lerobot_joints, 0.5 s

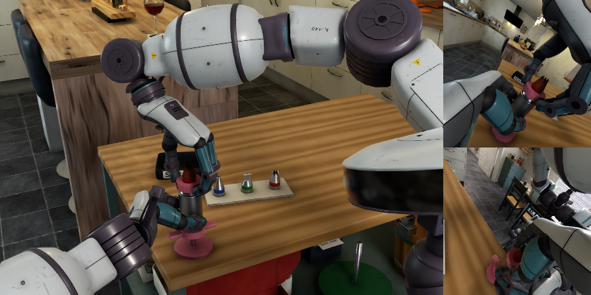R joints 158 0 -118 68 -32 112 29, 693 101 165, 1 1 -100, -87 -49 -1, 49, tips 21 22 153, 29 91 155, 6 91 155. L joints 113 70 -79 133 38 -35 124, 696 107 84, 22 -86 -47, -97 -25 0, 39, tips 21 -26 153, 30 -85 155, 6 -85 154. Torso joints 274. Camera -120 368 647, 83 -34 -44, -39 -92 -3
{"right_j1.pos": 158.5, "right_j2.pos": -0.5, "right_j3.pos": -118.1, "right_j4.pos": 67.6, "right_j5.pos": -32.1, "right_j6.pos": 112.5, "right_j7.pos": 28.7, "right_grip.pos": 41, "right_thumb_x.pos": 21.2, "right_thumb_y.pos": 21.7, "right_thumb_z.pos": 153.5, "right_index_x.pos": 29.5, "right_index_y.pos": 91.4, "right_index_z.pos": 155.0, "right_middle_x.pos": 6.1, "right_middle_y.pos": 91.3, "right_middle_z.pos": 154.9, "left_j1.pos": 112.7, "left_j2.pos": 70.1, "left_j3.pos": -79.3, "left_j4.pos": 132.6, "left_j5.pos": 38.3, "left_j6.pos": -35.3, "left_j7.pos": 124.4, "left_grip.pos": 33, "left_thumb_x.pos": 21.4, "left_thumb_y.pos": -25.9, "left_thumb_z.pos": 153.2, "left_index_x.pos": 29.6, "left_index_y.pos": -84.8, "left_index_z.pos": 154.6, "left_middle_x.pos": 6.4, "left_middle_y.pos": -85.3, "left_middle_z.pos": 154.0, "t1.pos": 274.4}

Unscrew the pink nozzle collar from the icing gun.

{"right_j1.pos": 157.4, "right_j2.pos": 0.9, "right_j3.pos": -117.6, "right_j4.pos": 66.9, "right_j5.pos": -28.7, "right_j6.pos": 110.9, "right_j7.pos": 36.7, "right_grip.pos": 25, "right_thumb_x.pos": 21.5, "right_thumb_y.pos": 25.4, "right_thumb_z.pos": 152.5, "right_index_x.pos": 29.6, "right_index_y.pos": 82.9, "right_index_z.pos": 154.4, "right_middle_x.pos": 6.1, "right_middle_y.pos": 85.2, "right_middle_z.pos": 154.1, "left_j1.pos": 112.6, "left_j2.pos": 70.1, "left_j3.pos": -79.3, "left_j4.pos": 132.5, "left_j5.pos": 38.1, "left_j6.pos": -35.2, "left_j7.pos": 124.5, "left_grip.pos": 20, "left_thumb_x.pos": 23.2, "left_thumb_y.pos": -57.9, "left_thumb_z.pos": 144.3, "left_index_x.pos": 29.3, "left_index_y.pos": -63.5, "left_index_z.pos": 148.2, "left_middle_x.pos": 6.9, "left_middle_y.pos": -73.7, "left_middle_z.pos": 150.2, "t1.pos": 274.7}
